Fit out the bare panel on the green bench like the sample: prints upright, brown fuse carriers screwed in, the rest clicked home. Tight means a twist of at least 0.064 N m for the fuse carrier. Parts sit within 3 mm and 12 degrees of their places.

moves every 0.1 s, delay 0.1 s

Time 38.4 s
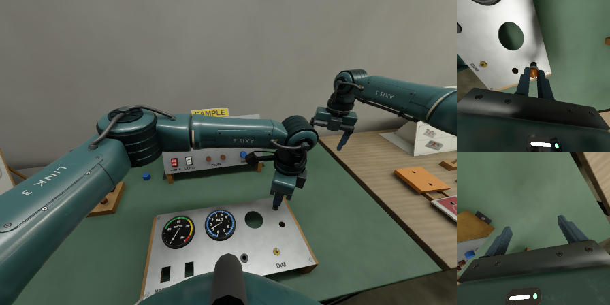C540 R584591370500600500592500461094e602532298 L535601320500600500538500592016e460541310 E500540

L500507500
L499508500
L499509500
L500510500
L500510500
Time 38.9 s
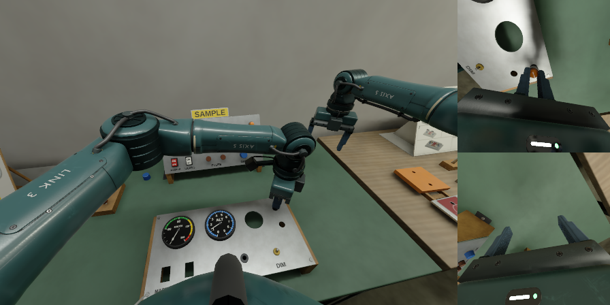C540 R584591370500600500592500461094e602532298 L535605320500600500539500592016e460543310 E500540

L500511500
L500511500
L500511500
L499514500
L499515500
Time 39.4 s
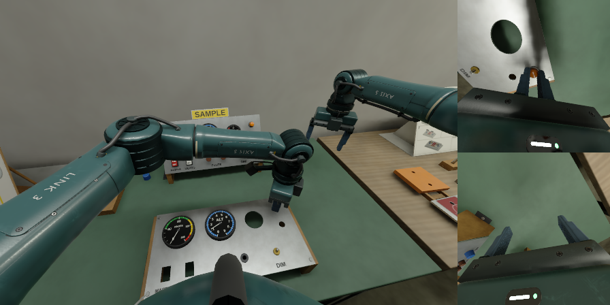C540 R584591370500600500592500461094e603532298 L536609320500600500539500592016e461545310 E500540

L499514500
L499507500500499501500
L499500500
L499498500
hold
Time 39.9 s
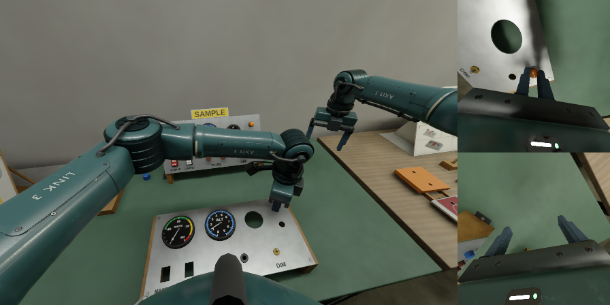C540 R584591370500600500592500461094e602532298 L535608319500600500538500592016e461544310 E500540

hold
hold
L500500500
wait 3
L500500500500500500515
hold
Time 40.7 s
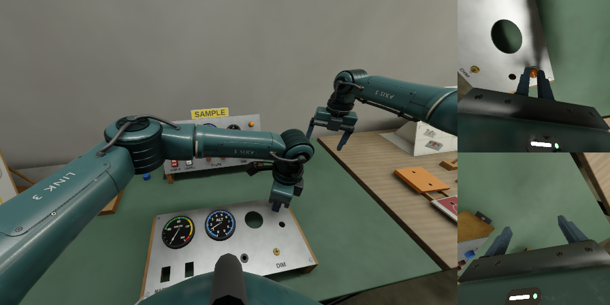C540 R584591370500600500592500461094e602532298 L536608320500600500538500593016e461545310 E500540

hold
hold
hold
hold
L500492500
L497483501
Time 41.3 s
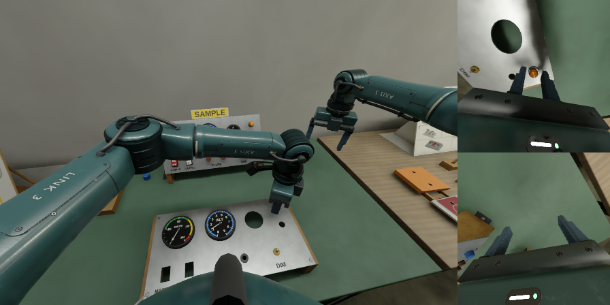C540 R584591370500600500592500461094e602532298 L536608320500600500538500593031e461545310 E500540

L482480503500499500500
L465483506500497500500
L448488509500495500500
L437492510500494500500
L433496510500493500500
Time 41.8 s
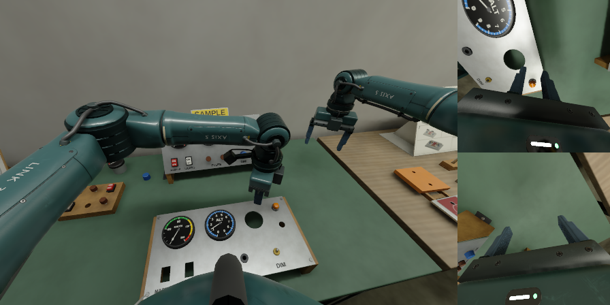C540 R584591370500600500592500461094e602532298 L519600322500600501533499594031e448540312 E500540

L431498511499493500500
L432500511499493501500
L432501511500493501500
L431502511500493501500
L431502510500493500500
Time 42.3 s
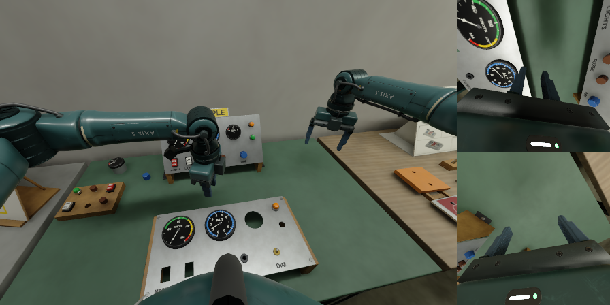C540 R584591370500600500592500461094e602532298 L484599328500600501521499598031e415539306 E500540

L432503510500493500500
L432504511500492501500
L432505511499493501500
L432505510499493501500e466499467
L432505510500493501500e469499467
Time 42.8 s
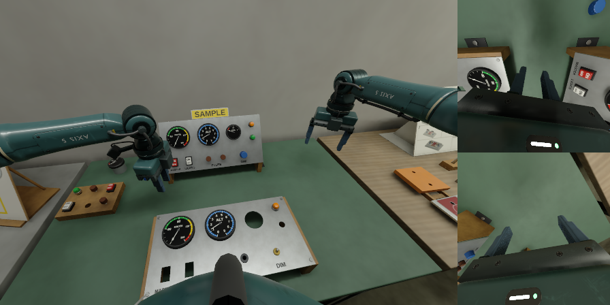C540 R584591370500600500592500461094e602532298 L449601334500600500508500600031e390540290 E500540

L432505510500493501500e474501468
L433507510500493500500e478503471
L432507510500493500500e483501474
L432507510500493501500
L432508509500493501500
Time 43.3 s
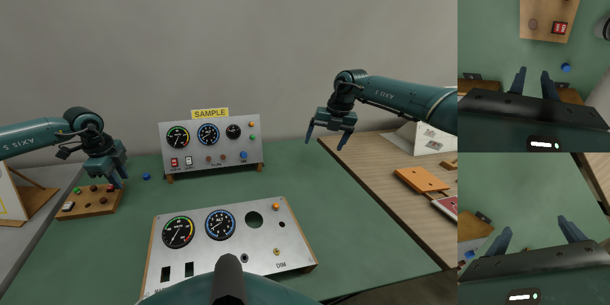C540 R584591370500600500592500461094e603532298 L413604339501600500495500600031e377540274 E500540

L433510509500493501500
L432511509500492501500
L435513507500493501500
L439514506500493500500
L454513503501494500500
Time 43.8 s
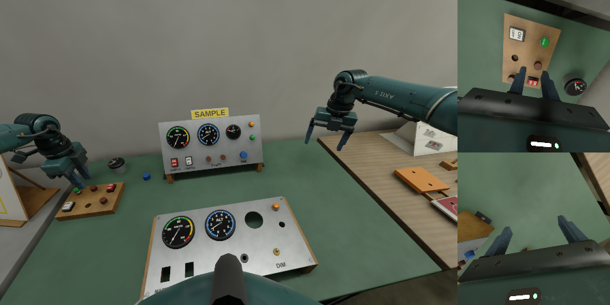C540 R584591370500600500592500461094e603532298 L378610343500600499483501598031e374543269 E500540

L470511502501496501500
L486507500
L496503501
hold
hold
L501506499
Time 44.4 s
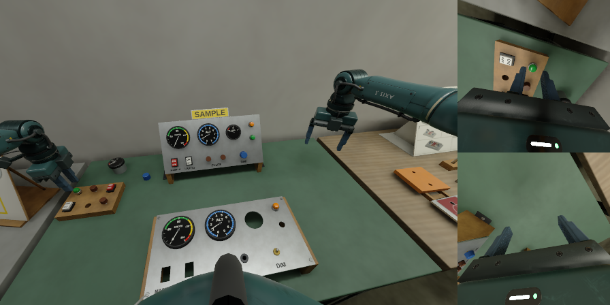C540 R584591370500600500592500461094e602532298 L367614344500600500478500598031e375545270 E500540

L502511499
L502513499
L501511500
L500508500
L500505499
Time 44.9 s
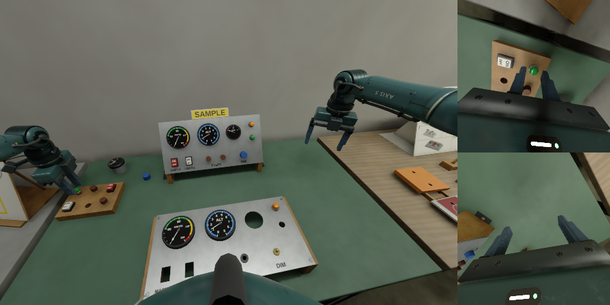C540 R584591370500600500592500461094e602532298 L368619344500600500478500597031e375546270 E500540

hold
hold
hold
L500500501500499500469
hold
L500500500
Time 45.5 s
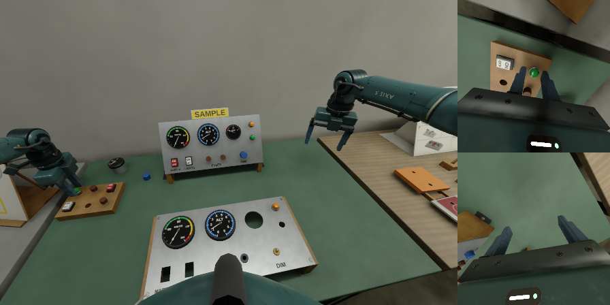C540 R584591370500600500592500461094e602532298 L368620343500600500477500597027e375547270 E500540

hold
hold
hold
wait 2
L500494500
L500488500
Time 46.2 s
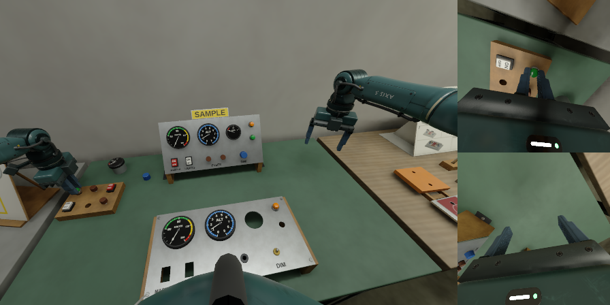C540 R584591370500600500592500461094e602532298 L368620343500600500477500597016e375547270 E500540

L500481500
L503477498
L518475490e492487486
L536477480
L552481476
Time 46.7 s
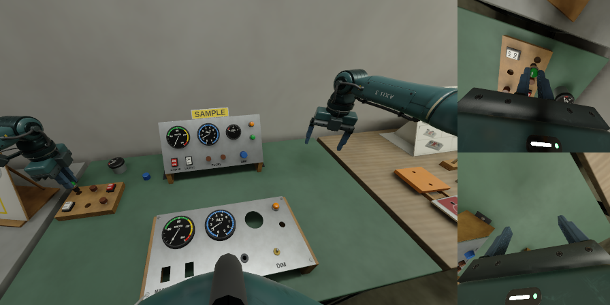C540 R584591370500600500592500461094e603532297 L372609341499600501477499597016e373542267 E500540

L562484479499500499500
L568488481
L569490483
L569491484500500499500
L569492485e508497518
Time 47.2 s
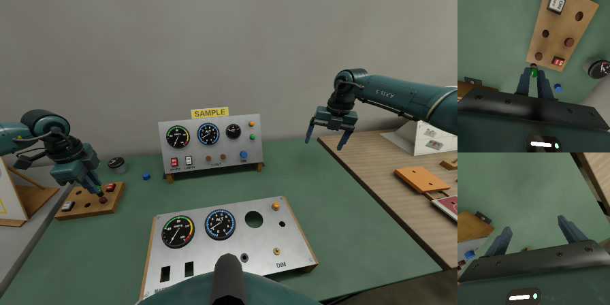C540 R584590370500600500592500461094e602532298 L405601330499600500477500597016e371540262 E500540

L570493486e512496526
L571493486e516496532
L570494486e522496537
L570494487e526497540
L569495487500499499500e533496542
